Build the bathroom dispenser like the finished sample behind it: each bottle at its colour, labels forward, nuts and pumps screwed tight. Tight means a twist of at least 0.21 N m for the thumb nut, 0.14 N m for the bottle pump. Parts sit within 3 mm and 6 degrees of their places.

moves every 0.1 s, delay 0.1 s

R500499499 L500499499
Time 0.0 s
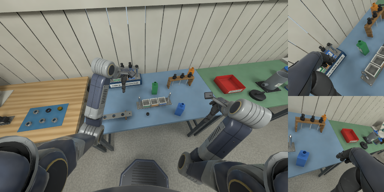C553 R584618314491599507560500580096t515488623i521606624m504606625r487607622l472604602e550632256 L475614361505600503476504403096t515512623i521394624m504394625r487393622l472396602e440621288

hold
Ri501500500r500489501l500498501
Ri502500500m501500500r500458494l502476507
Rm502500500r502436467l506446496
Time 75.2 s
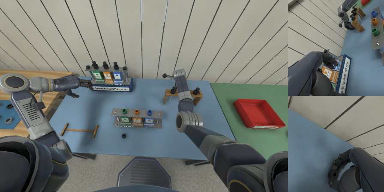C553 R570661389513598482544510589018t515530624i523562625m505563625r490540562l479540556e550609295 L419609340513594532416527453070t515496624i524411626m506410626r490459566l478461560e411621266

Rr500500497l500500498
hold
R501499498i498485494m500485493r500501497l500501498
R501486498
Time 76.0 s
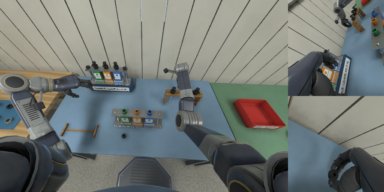C553 R571647388513598482543510590018t515530624i524562625m506564625r490541557l478541551e549609296 L419609340513594532416527453070t515496624i524411626m506410626r490459566l478461560e411621266

R499446497500498500500t502529488r500501499
R495448492500497500500
R491450485499497500500e491490506
R484459474499496500500
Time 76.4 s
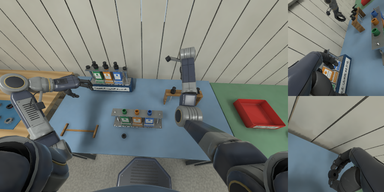C553 R568621385514598483539510591018t515530624i524562625m506564625r490542556l478542551e547603300 L419609340513594532416527453070t515496624i524411626m506410626r490459566l478461560e411621266

R477469465500495500500
R473482459499496500500
R471492456499496500500
R471499454499496500500
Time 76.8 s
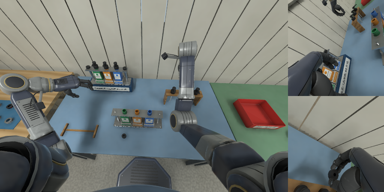C553 R558612371515598485534510594018t515530624i524562625m506564625r490542556l478542551e543607296 L419609340513594532416527453070t515496624i524411626m506410626r490459566l478461560e411621266

R471501454499496500500
R470501454499495500500
R470501454499495500500
R470504454499496500500
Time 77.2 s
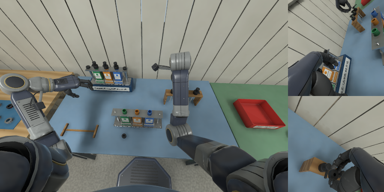C553 R544612351516598486527509596018t515530624i524562625m506564625r490542556l478542551e538616286 L419609340513594532416527453070t515496624i524411626m506410626r490459566l478461560e411621266

R470507455499496501500e480513469
R471512456499496501500e475513461
R473518458499497500500e485515459
R478523464499497499500e500516462
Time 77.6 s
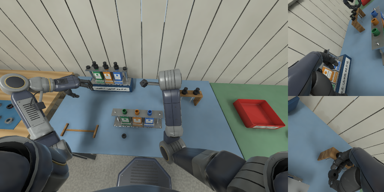C553 R531616332516598487521510597018t515530624i524562625m506564625r490542556l478542551e531623272 L419609341513594532416527453070t515496624i524411626m506410626r490459566l478461560e411621266

R482525471
R488520479499499501500
R493513487499499501500
R497506494500499500500
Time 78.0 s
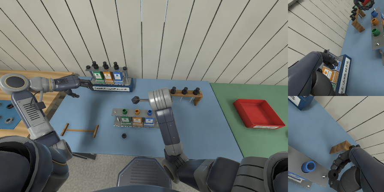C553 R523626321517598486518510598018t515530624i524562625m506564625r490542556l478542551e535630256 L419609341513594532416527454070t515496624i524411626m506410626r490459566l478461560e411621267

hold
R500499499
hold
R501500499
R501503499
